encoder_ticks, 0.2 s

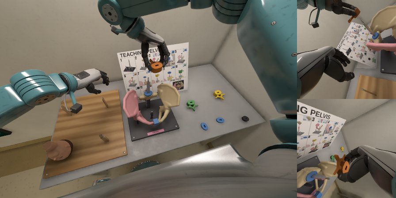R joints 123 5 -120 72 110 -115 123, 480 -141 301, -40 -9 -91, 23 -97 -1, 40, tips 15 18 124, 24 73 125, 6 73 125. L joints 67 49 -65 125 42 -56 29, 499 100 220, 31 -11 -95, -66 69 -29, 32, tips 15 -23 125, 23 -70 126, 7 -70 125. Torso joints 294. Base. Head -15 55. Camera 143 -18 576, 55 -15 -82, -26 -97 0
3447,2100,688,2872,3295,741,3453,40,15,18,124,24,73,125,6,73,125,2807,2607,1307,3471,2529,1412,2378,32,15,-23,125,23,-70,126,7,-70,125,294,0,0,2048,1878,2675

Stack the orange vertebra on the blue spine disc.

3467,2029,636,2791,3416,734,3512,25,15,32,121,23,67,124,6,66,123,2806,2607,1307,3471,2529,1413,2378,31,15,-23,125,24,-70,126,7,-71,125,294,0,0,2048,1878,2675
